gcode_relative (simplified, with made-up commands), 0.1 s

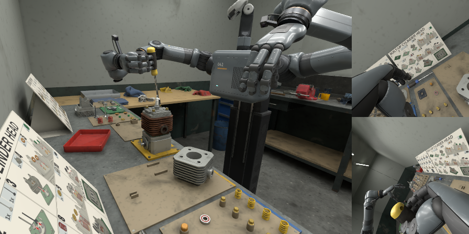R 569 -58 372, -72 69 10, 66 72 -22, 25, tips 16 24 123, 25 65 125, 6 66 124, -14 64 121. L 540 371 326, 0 0 -100, -100 0 0, 96, tips 17 13 122, 29 -106 123, 6 -107 125, -18 -107 121. Base. Camera 976 585 379, -62 -73 -29, -77 64 4

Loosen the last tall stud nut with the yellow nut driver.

T1 G91 G1 X0.2 Y0.1 Z0.7 A0.1 B-0.1 C-0.7 S10.5
